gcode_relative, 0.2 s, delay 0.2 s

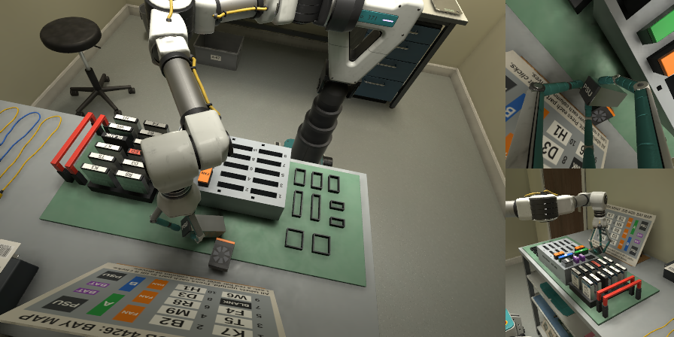R 648 -389 894, 1 -1 -100, -38 93 -1, 40, tips 0 -22 197, 26 11 199, -26 11 199. Base. Camera 870 -250 1538, -56 -1 -83, -16 98 10

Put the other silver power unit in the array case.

G91 G1 X-0.7 Y1.2 Z15.0 A0.0 B0.0 C0.0 S25.1
